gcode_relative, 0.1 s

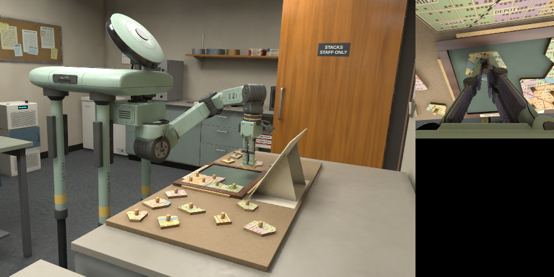R 610 71 88, 0 1 -100, -14 -99 -1, 8. Base. Camera 950 -1096 403, -40 90 -20, 91 41 4

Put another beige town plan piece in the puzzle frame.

G91 G1 X-7.9 Y-24.2 Z-0.9 A-0.2 B0.2 C4.4 S0.1
